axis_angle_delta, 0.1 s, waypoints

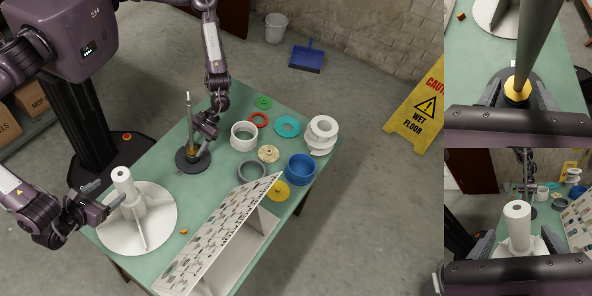R 443 -361 977, 0 91 -42, 100 0 0, 81. L 489 2 770, -18 -68 -71, -97 25 1, 59. Base. Camera 954 -664 1915, -26 52 -82, 88 48 2

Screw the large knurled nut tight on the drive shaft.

right position: 0.0 0.0 0.0
left position: 0.0 -0.2 0.0; rotation: 0.02 -0.03 1.00 14.6
base: 0.0 0.0 0.0
